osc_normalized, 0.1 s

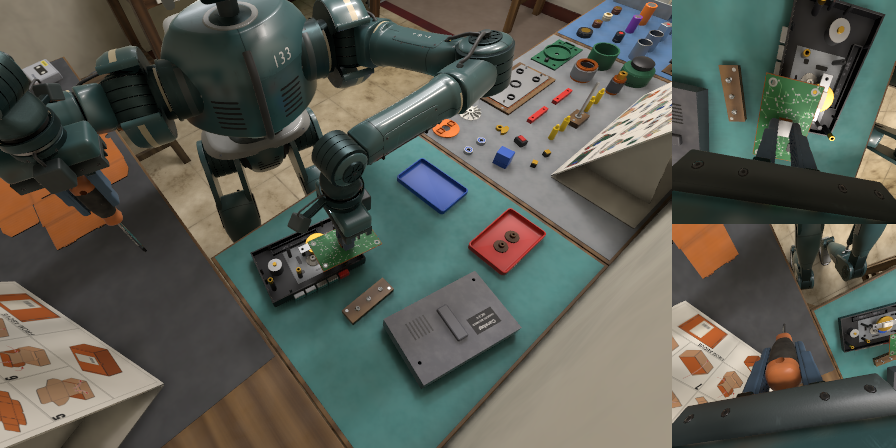R 291 -295 250, -3 0 -100, -3 100 0, 32. L 414 52 91, 0 0 -100, -100 -7 0, 17. Base. Camera 756 -77 676, -53 18 -83, 39 92 -5

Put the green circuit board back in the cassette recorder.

[0.000, 0.000, 0.000, 0.000, 0.000, 0.000, 0.99, 0.005, -0.013, 0.001, 0.000, 0.000, 0.000, 1.00, 0.000, 0.000, 0.000]
